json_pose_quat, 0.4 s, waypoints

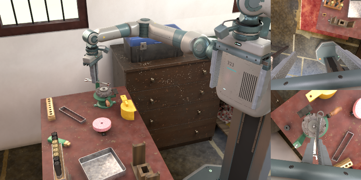R 445 -704 163, 0 1 -100, 88 47 1, 13. L 501 201 546, 0 0 -100, 0 -100 0, 128. Base. Camera 1123 571 972, -51 -68 -52, -79 61 -1
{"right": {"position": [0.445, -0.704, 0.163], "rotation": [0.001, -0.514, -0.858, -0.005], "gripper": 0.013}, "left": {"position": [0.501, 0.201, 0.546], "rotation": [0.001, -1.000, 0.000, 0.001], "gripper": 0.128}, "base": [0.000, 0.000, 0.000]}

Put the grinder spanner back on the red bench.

{"right": {"position": [0.508, -0.771, 0.133], "rotation": [0.001, -0.561, -0.828, -0.001], "gripper": 0.000}, "left": {"position": [0.501, 0.202, 0.546], "rotation": [0.000, -1.000, 0.000, 0.001]}, "base": [0.000, 0.000, -0.001]}
